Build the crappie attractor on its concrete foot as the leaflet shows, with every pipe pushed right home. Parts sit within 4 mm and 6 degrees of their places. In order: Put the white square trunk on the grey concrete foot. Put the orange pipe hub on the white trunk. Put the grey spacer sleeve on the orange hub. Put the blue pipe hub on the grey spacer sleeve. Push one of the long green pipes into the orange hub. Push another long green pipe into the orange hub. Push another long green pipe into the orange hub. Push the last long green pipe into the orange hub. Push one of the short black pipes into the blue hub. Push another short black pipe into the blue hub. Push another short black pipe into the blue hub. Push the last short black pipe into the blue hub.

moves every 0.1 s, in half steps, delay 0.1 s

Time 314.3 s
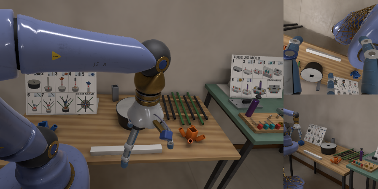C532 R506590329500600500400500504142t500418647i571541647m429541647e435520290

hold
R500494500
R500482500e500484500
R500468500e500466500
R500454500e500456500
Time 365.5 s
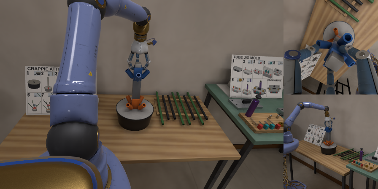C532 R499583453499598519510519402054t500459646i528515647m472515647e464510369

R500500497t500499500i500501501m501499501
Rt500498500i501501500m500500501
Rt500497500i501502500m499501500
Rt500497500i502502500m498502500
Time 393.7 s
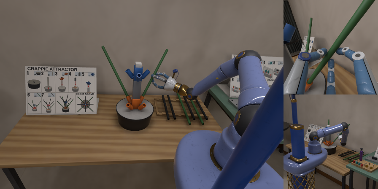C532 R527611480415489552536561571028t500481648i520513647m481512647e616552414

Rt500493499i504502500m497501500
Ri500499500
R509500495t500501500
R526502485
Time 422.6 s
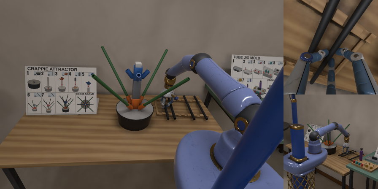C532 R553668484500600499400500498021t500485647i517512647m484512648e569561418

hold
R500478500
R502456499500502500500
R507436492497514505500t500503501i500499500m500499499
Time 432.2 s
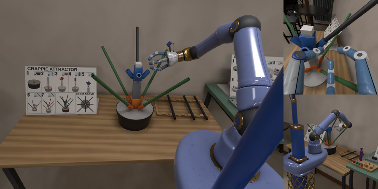C532 R520585469406534496508532595038t500473646i523513647m477514646e593521403

R550552499534456476500
R548556503534456476500
R548558506534458476500
R545560508534458476500
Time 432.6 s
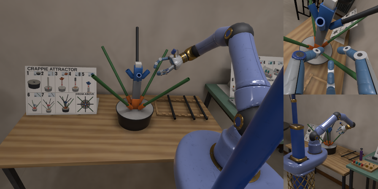C532 R532598468418554479478505597038t500473646i523513647m477514646e592530409

R544562511534456476500
R541562514534456476500
R541564516533456474500
R539566520533456474500
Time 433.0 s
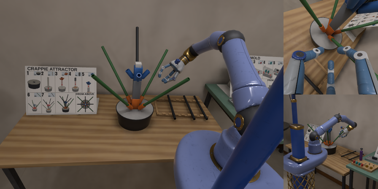C532 R542611471437572472448488585038t500473646i523513647m477514646e588537413

R536566523532456475500
R536564523532456475500
R536564523534456476500
R535564526534456476500
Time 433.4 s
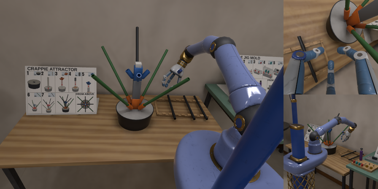C532 R550626475459587474422482560038t500473646i523513647m477514646e584543416

R534560527532454475500
R531560527530454474500
R529562528530454474500
R529564528529454475500e468510497
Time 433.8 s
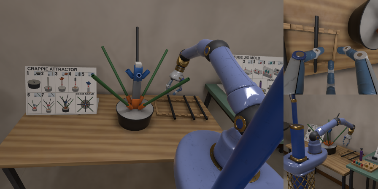C532 R558639481482597485405487528038t500473646i523513647m477514646e579546416

R527568525526460477500e469514499
R519566518522466483500
R513556510514480489500
R505542503506492495500
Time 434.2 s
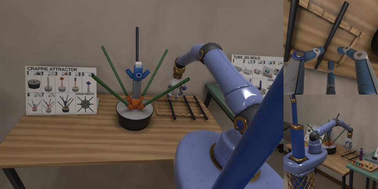C532 R564653486498600498400498499038t500473646i523513647m477514646e575550417

R500524503
hold
hold
hold
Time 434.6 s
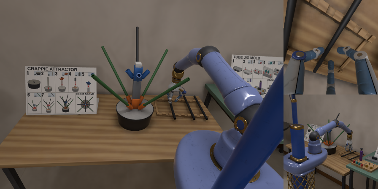C532 R564657486499600499400499498038t500473646i523513647m477514646e574553418

R499516498502500499500
R498532497
R498544497
R499544498
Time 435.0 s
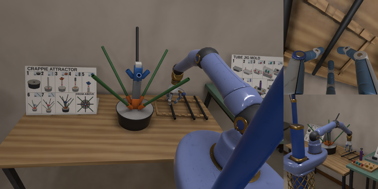C532 R564663486500600500400500498038t500473646i523513647m477514646e574556418

R500536500503498500500
R503522500
R504510499500500500500
hold
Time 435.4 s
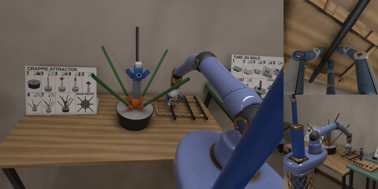C532 R564668486500600500400500497038t500473646i523513647m477514646e574560419

R500500500
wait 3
Rt500510501i493496500m507496500
hold
Rt500512500
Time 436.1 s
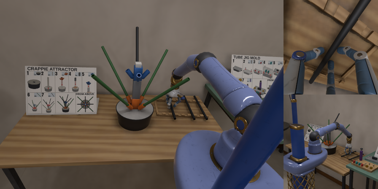C532 R564668486500600500400500498031t500477647i521512647m479512647e574560419

hold
Rt500509498i498498499m502498500
Rt500512497i497497499m503496500
Rt500514495i496495498m504494499
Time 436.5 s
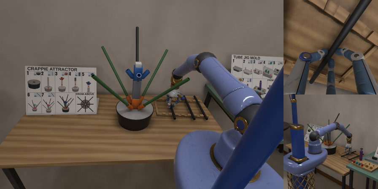C532 R564668486500600500400500498023t500484648i518511647m482512647e574560419

Rt500515493i495493497m504492498
Rt500515491i494491496m505489496
Rt500515490i494488496m505487495
hold
